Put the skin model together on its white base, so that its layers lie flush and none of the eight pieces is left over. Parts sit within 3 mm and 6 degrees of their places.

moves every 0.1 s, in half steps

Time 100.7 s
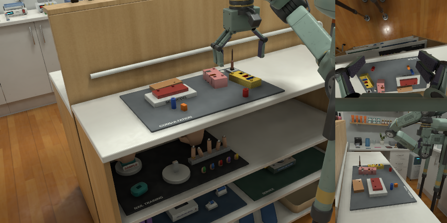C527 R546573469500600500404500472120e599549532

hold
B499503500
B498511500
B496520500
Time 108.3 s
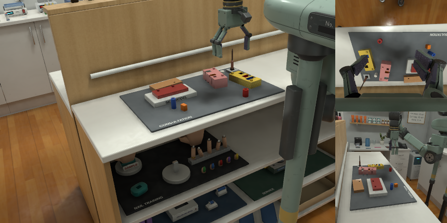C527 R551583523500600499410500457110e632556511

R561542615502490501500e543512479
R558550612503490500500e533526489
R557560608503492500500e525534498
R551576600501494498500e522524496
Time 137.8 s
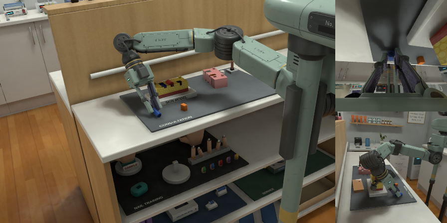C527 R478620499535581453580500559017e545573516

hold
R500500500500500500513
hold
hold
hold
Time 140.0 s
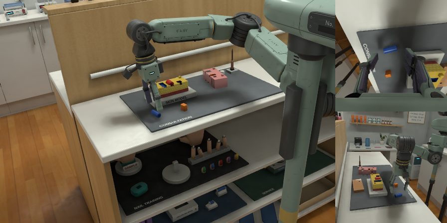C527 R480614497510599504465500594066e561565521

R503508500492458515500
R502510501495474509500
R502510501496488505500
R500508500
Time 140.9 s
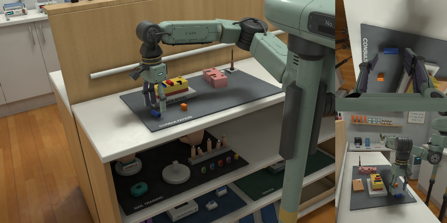C527 R481616497500600500441500581065e566569524

R498516499500500497500
R498520499
R498518499
R500510500
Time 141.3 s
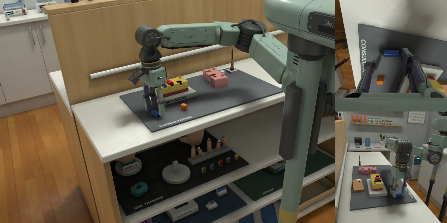C527 R480620497501600500441501581052e565571524

hold
R500500500
hold
R500500500500500500482
hold
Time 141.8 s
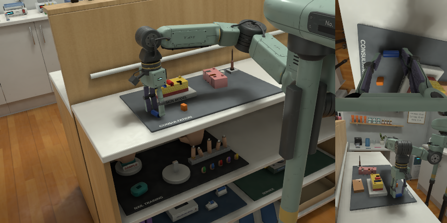C527 R480620497501600500441501581052e565571524

hold
hold
hold
hold
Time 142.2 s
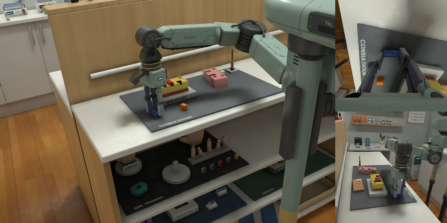C527 R480620497501600500441501581039e565571524

R500500500500500500493
hold
R500500500500500500504
hold
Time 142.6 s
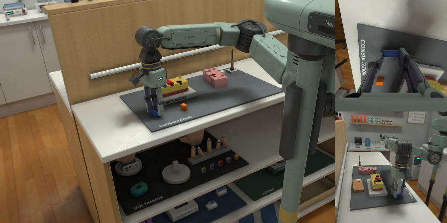C527 R480620497501600500441501581039e565571524

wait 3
R500490500
R500476500
R502452507500504500500
R504432520500508500500
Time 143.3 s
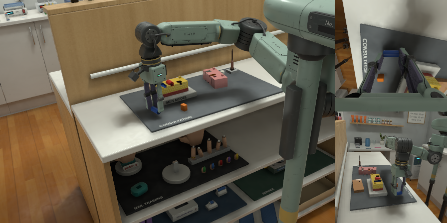C527 R481615497501600500442500582039e565568523

R510420546500512500500
R516420575500514500500
R522440599500516500500
R524464612500516500500
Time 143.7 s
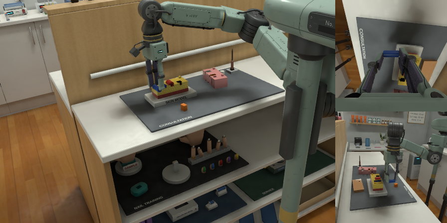C527 R484600511501600499450501587039e570562523

R522492605500512500500
R518510582500510500500
R509522548
R503522521
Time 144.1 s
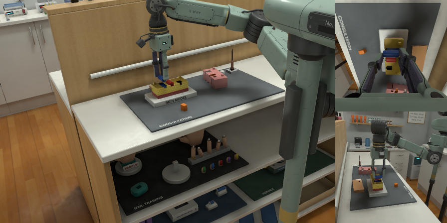C527 R487600528500600499457501590039e574563524

R502516504503500500500
hold
hold
hold
R499502502
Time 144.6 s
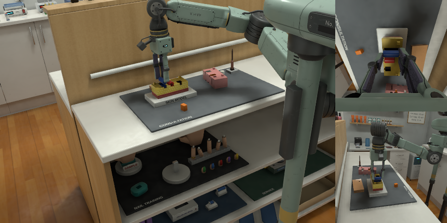C527 R488602529500600500457500590039e575564524

R497504500
R498508499
R498510499
R500512500
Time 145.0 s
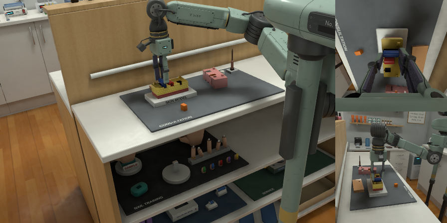C527 R487604529501600500457500590039e574565524

R500512500
R500512500
R500510500
R500508500
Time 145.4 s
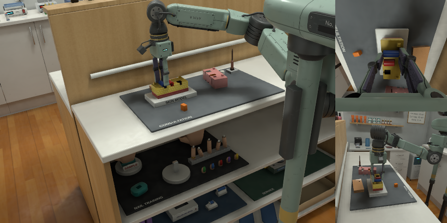C527 R487606529500600500457500590039e575566525

hold
hold
R500500500500500500510
hold
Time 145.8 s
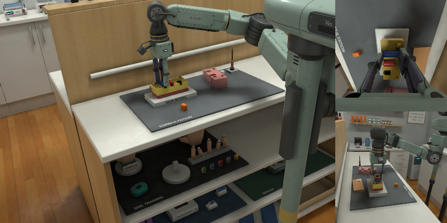C527 R487606529500600500457500590041e575566525

hold
hold
hold
hold
R502492501500502500540
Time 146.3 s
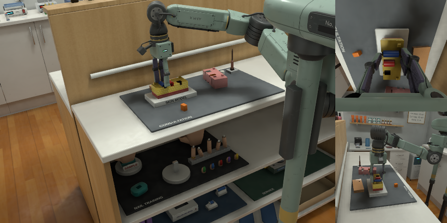C527 R487606529500600500457500590049e575566525

R503480503500504500540
R512462511500510500540
R525450520500516500540
R546446538500524500500
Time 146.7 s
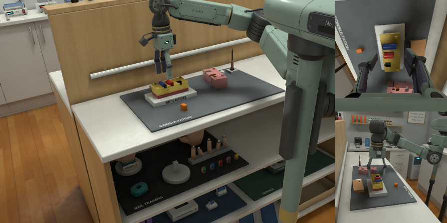C527 R491598532500600500465500594073e576563524

R567448554500530500500
R582456567500536500500
R593464573500542500500
R596472576500544500500
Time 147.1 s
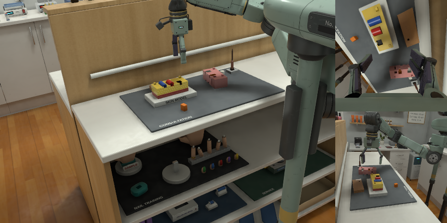C527 R508590545500600500491500600093e589558523

R597478577500546500500
R599486579498548499500
R596490579498548499500
R597494580501546498500
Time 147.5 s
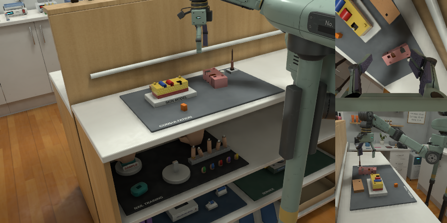C527 R528587562499600499525501597093e602557522

R597496577501546498500
R596502576501544498500
R599506579501544498500
R591510575501538498500
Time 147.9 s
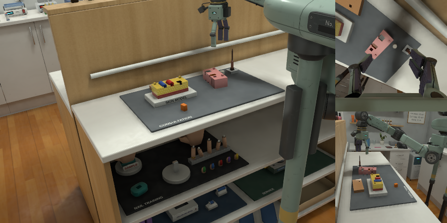C527 R548587577500600499554501584093e610557520

R587514571501536498500
R572522558501528498500
R552526543501520498500
R530526526502512501500
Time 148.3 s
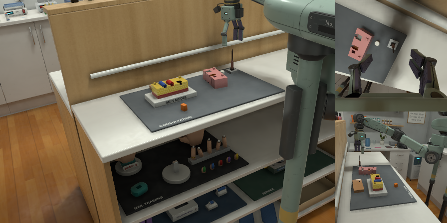C527 R562591589500600499568501573093e613559520

R512522511
R503512503501502498500
hold
R498500499
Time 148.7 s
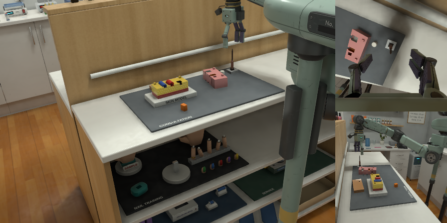C527 R562594589500600500569500572093e614560521

hold
hold
R497512500499500502460
R497528500499498502460
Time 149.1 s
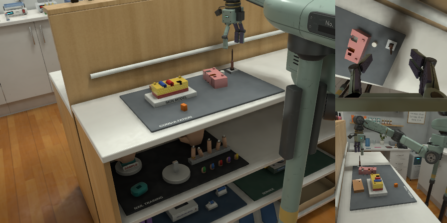C527 R562595589500600499569501572091e614561521

R499550502500498500460
R500566500500500500460
R500572500500500500460
R500568500500500500460
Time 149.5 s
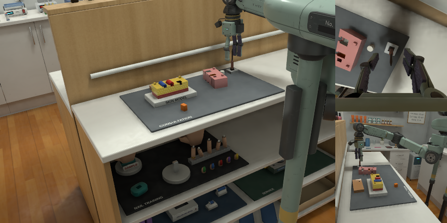C527 R562608589500600499569500573058e618566522

R500552500500500500460
R498536499500500500460
R500518500502500501462
hold
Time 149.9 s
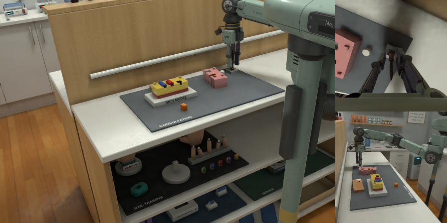C527 R562615589500600500569500573022e620570522

R500500500500500500500
hold
hold
hold
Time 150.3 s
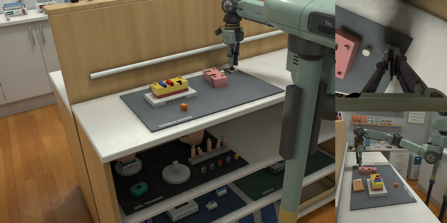C527 R562615589500600500569500573009e620570522

R500498500500500500497
R500498500500500500497
hold
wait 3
R500492500
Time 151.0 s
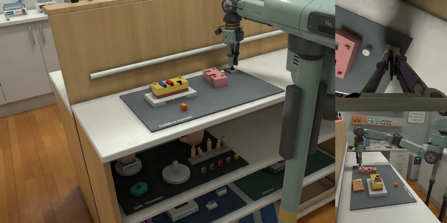C527 R562615589500600500569500573009e620570522

R500478500
R497456497500502500500
R488438489500504500500e487478497
R467430471500508500500
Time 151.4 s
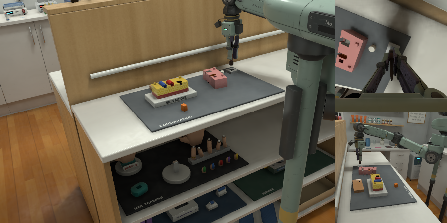C527 R561605588500600500570500571009e619567522

R444428448500510500500
R424440428500514500500
R415454421500516500500
R408468414498516499500
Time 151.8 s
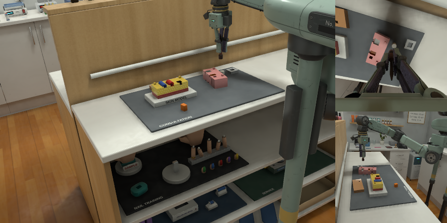C527 R545593573500600500577500564009e614560520

R406476413498518499500
R406484413497518500500
R408488414499518502500
R406496413499516502500
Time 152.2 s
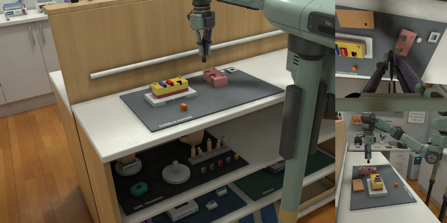C527 R528590557500600500584500555009e606555520

R406502413500516500500
R406508413500516500500
R414514422500514500500
R431520437499510502500
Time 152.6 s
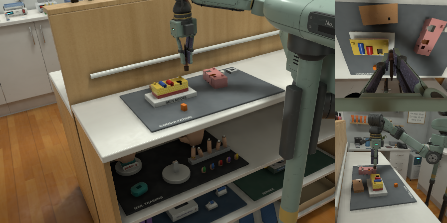C527 R509592540501600500589499545009e595551520

R447526451499508502500
R471526472
R486524488499502502500
R497514497
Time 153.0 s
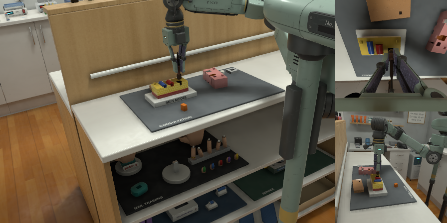C527 R502597533500600500591500542009e590552521

hold
hold
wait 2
R499502502
R497506500
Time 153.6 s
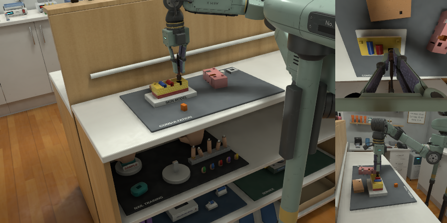C527 R502598533500600499591500542009e590553521

R497510500
R500512500
R500512500
R500512500
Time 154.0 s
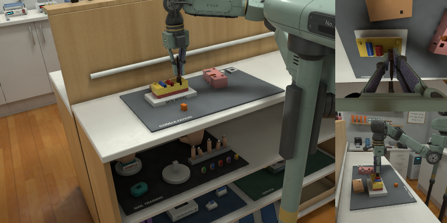C527 R501600533500600500591500542009e590554521

R500512500
R501512498
R501512498
R500510500
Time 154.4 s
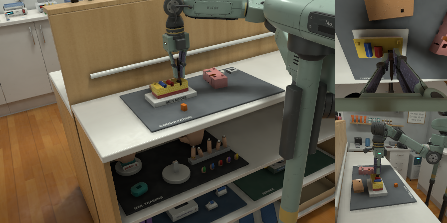C527 R502603533500600499591500542009e590555522

hold
hold
R500500500500500500510
hold
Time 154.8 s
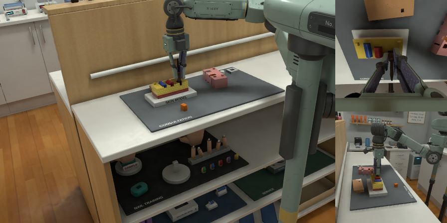C527 R501603533500600499591500542014e590555522

hold
hold
hold
hold
R500490500500500500540
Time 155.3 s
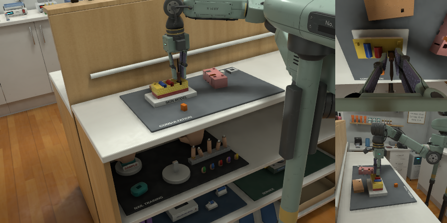C527 R502603533500600499591500542019e590555522

R500474500500500500540
R500450500500500500540
R502428501500500500540
R506404505500502500540
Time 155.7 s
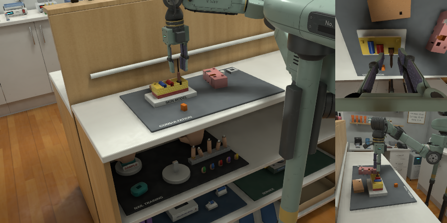C527 R502594533500600499591500542039e589551520

R519396514500502500540
R552418541500504500540
R587458568500506500540
R608496586500510500540
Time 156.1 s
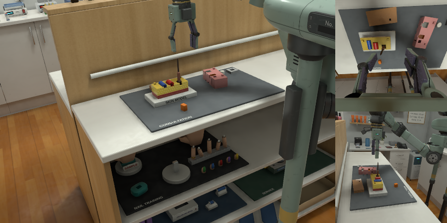C527 R511578540500600500592501539075e594545517

R606520585500510500535
R597546577501510498500
R591568572501510498500
R573592556500510500500
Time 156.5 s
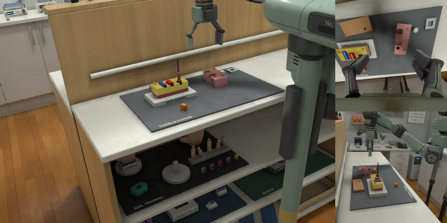C527 R532586557499600500595501532110e609551518

R552604541500508500500e550556512
R531602525501506498500
R515586513501504498500
R506560505500504500500
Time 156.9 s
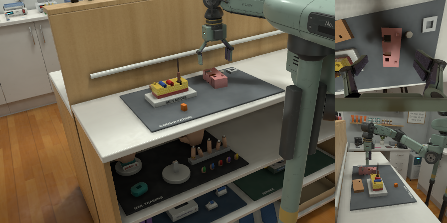C527 R540606563500600500596500528110e618561520

R502538501500502500500
R500518500
hold
hold
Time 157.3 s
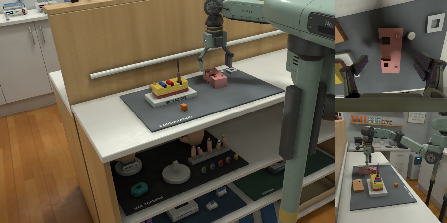C527 R540611563500600500596500527110e619563520

R498514499500500500460
R497530500501500498460
R497536500501500498460
R497532500500500500460
